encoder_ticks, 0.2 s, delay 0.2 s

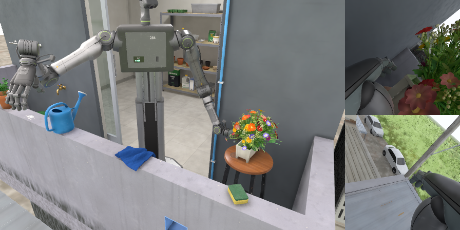R joints 38 54 98 51 -95 17, 688 -495 1258, 0 0 -100, 100 0 0, 114, tips 17 -44 126, 25 154 125, 5 155 126, -15 155 122, -37 150 98. L joints -14 22 45 62 53 74, 327 692 775, 97 22 -5, 22 -98 0, 114, tips 18 38 130, 25 -149 130, 5 -150 131, -15 -150 127, -36 -146 103. Torso joints 916. Camera 1701 44 1665, -90 7 -44, 8 100 0
2484,2662,3164,2625,964,2239,114,17,-44,126,25,154,125,5,155,126,-15,155,122,-37,150,98,1893,2299,2556,2753,2650,2891,114,18,38,130,25,-149,130,5,-150,131,-15,-150,127,-36,-146,103,916

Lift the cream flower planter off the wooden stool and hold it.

2484,2662,3164,2626,965,2239,114,17,-43,125,25,154,125,5,155,126,-15,155,122,-37,150,98,1961,2354,2413,2524,2642,3108,114,18,38,129,25,-149,130,5,-150,131,-15,-151,127,-36,-146,103,917
